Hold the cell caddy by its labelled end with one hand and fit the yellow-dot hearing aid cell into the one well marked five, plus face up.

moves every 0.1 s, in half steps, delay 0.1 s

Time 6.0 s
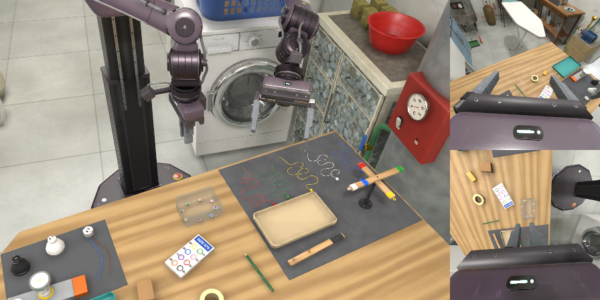C544 R485676443500600500458500591018e416581463 L539658428486552416401500517110e554621563

R496508501e506512501 L496508501e498510491
R495518503e506522501 L498518502e498520491
R495526503e506532501 L498528502e498530491
R498534502e508540502 L498534502e498536491
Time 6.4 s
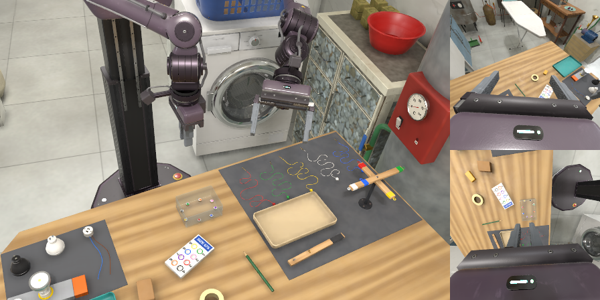C544 R484680443500600500458500591018e416583463 L539661428486552416401500517110e554623563

R498544502e508546502 L496542501e498542491
R496548501e508550502 L496546501e498546491
R496546501e506550501 L498544502e498546491
R496542501e506548501 L498542502e497544493
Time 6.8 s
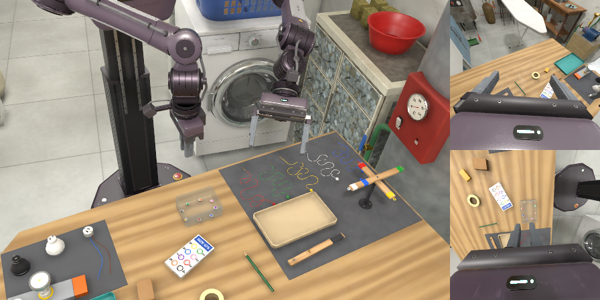C544 R485690443500600500458500591018e417592463 L539671428486553416401500517110e554631562

R495540503e506544501 L495540503e497542493
R495536503e506542501 L495536503e498540491
R497534503e505540503 L498532502e498538491
R498536502e505542503 L498536502e498540491
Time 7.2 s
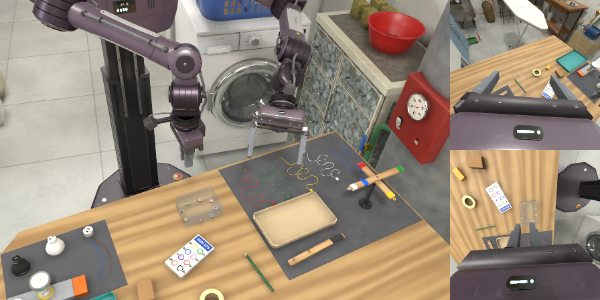C544 R484698443500600500458500591018e417601463 L539680428486552416401500517110e554641563

R498538502e506544501 L498538502e498542491
R496536501e506544501 L498536502e498540491
R496538501e506542501 L496536501e498540491
R496538501e506542501 L496538501e498540491
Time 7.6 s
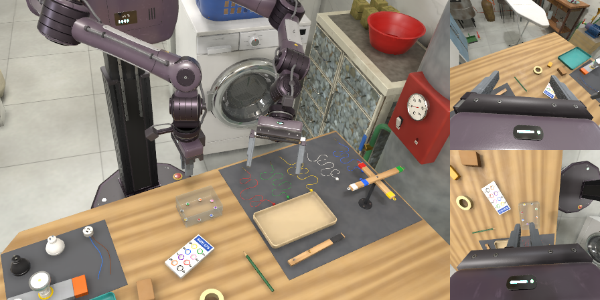C544 R484707443500600500458500591018e417610463 L539688428486552416401500517110e554649562

R497538503e506542501 L496536501e498540491
R497536503e505542503 L498534502e497538493
R498536502e505540503 L497534503e497540493
R496534501e505540503 L498532502e497538493
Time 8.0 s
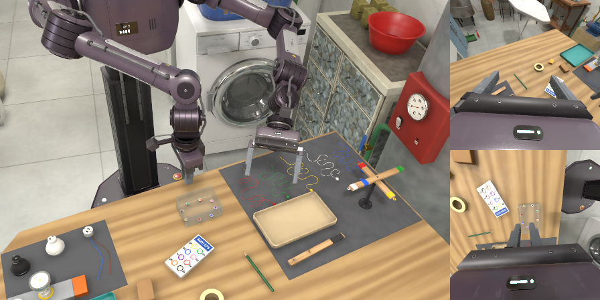C544 R484716443500600500458500591018e417619463 L539697428486552416401500517110e554657562

R496536501e506542501 L498536502e498538491
R496534501e506542501 L498536502e498538491
R498534502e506540501 L496536501e497538493
R498532502e505538503 L496532501e498536491
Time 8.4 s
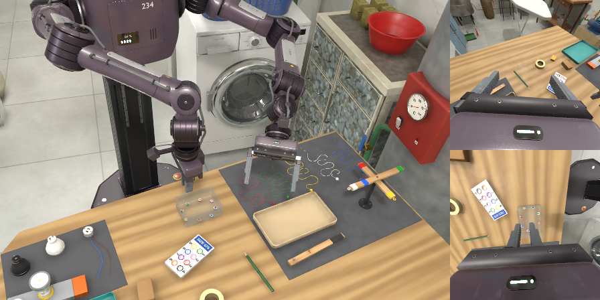C544 R484724443500600500458500591018e417627463 L539705428486552416401500517110e554666562

R498536502e505540503 L498534502e497538493
R496536501e506540501 L498532502e497538493
R496532501e504538501 L498530502e497534493
R498528502e503536503 L498528502e499532494
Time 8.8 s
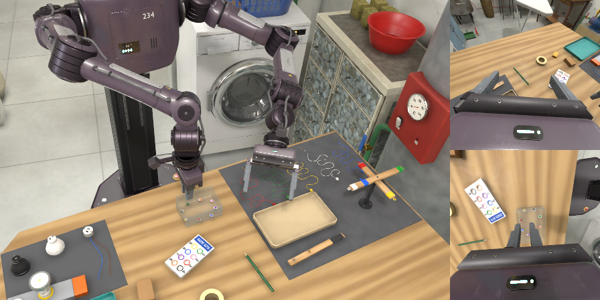C544 R484732443500600500458500591018e417635463 L539713428486552416401500517110e554674562

R497532503e505538503 L498532502e499538494
R497532503e505540503 L498532502e497540493
R498526502e503536503 L496524501e500536492
R496516499 L496514501e499524494
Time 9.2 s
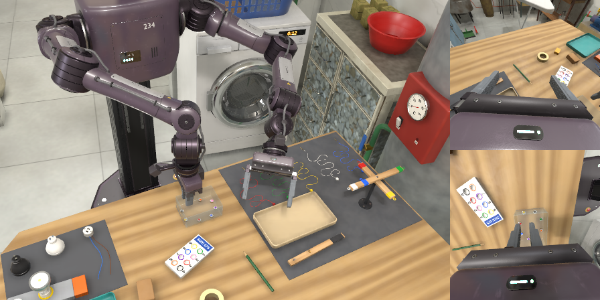C544 R485739443500600500458500591018e417642463 L539720428486552416401500517110e554681562

R496506501 L498506502
hold
hold
hold
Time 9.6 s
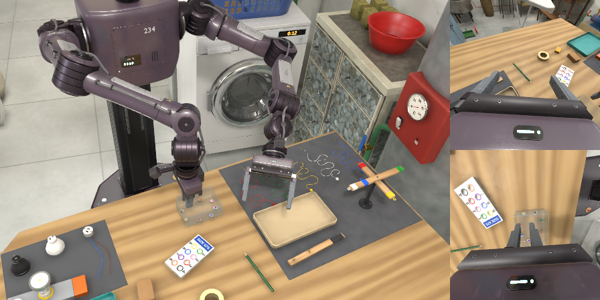C544 R484740443500600500458500591018e416645464 L539721428486552416401500517110e554684562

hold
R498518502
R497536503500500498500
R497542503
R498540502
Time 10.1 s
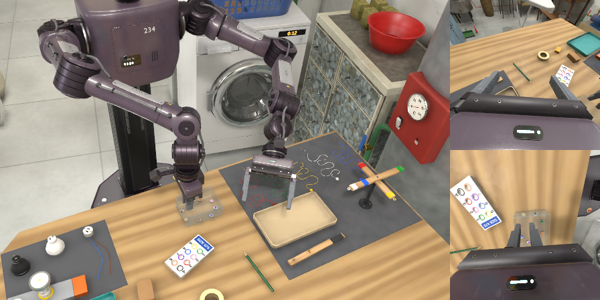C544 R485744443500600500458500591018e417647463 L539721428486552416401500517110e554684562

R498540502
R498538502
R498534502
R498528502
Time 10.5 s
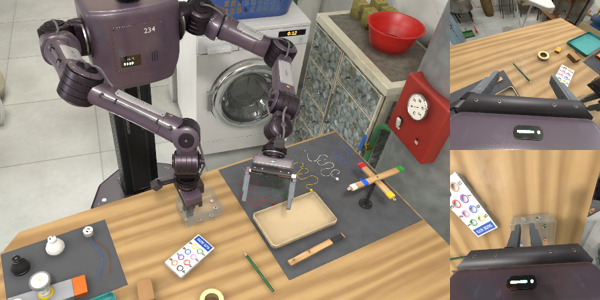C544 R485753443500600500458500591018e418653463 L539721428486552416401500517110e554684562

R496518501
hold
hold
hold
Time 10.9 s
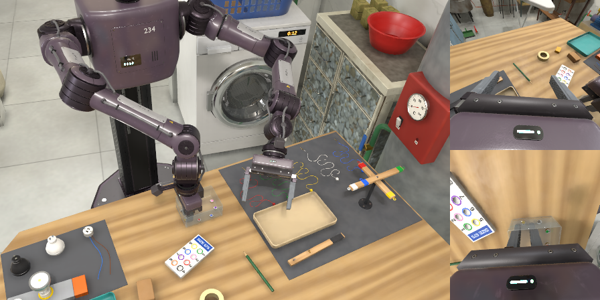C544 R485757443500600500458500591018e419655463 L539721428486552416401500517110e554684562

hold
R498498502
R495496503
hold
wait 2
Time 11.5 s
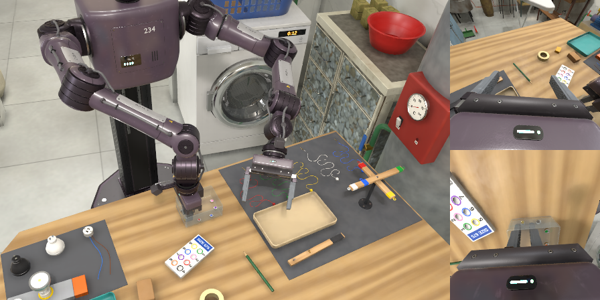C544 R484757443500600500458500591018e418655463 L539721428486552416401500517110e554684562

R497504497
R495508493
R495510495
R496510499
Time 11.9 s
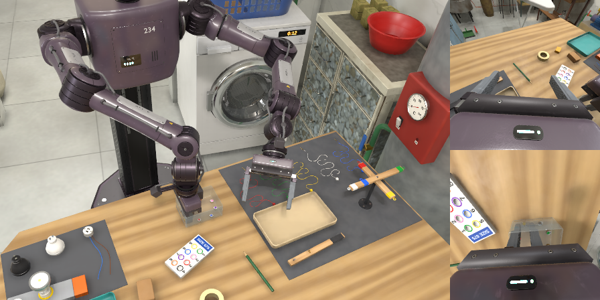C544 R484758442500600500458500591018e419656463 L539721428486552416401500517110e554684562

hold
hold
R496498501500500500493
hold
hold
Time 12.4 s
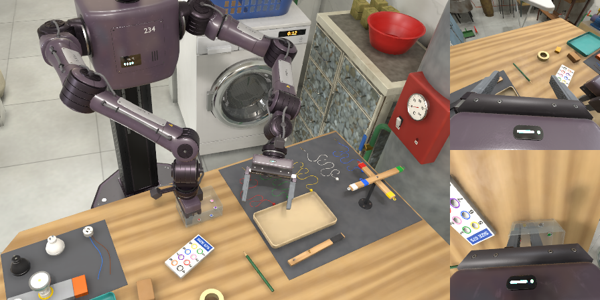C544 R484759442500600500458500591018e419657463 L539721428486552416401500517110e554684562

hold
R498498502500500500496
hold
R498498502498500500496
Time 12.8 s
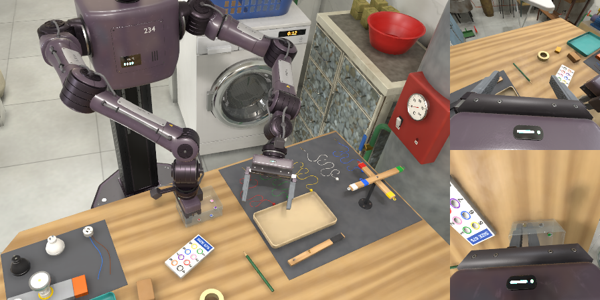C544 R484759442500600500458500591010e419657463 L539721428486552416401500517110e554684562

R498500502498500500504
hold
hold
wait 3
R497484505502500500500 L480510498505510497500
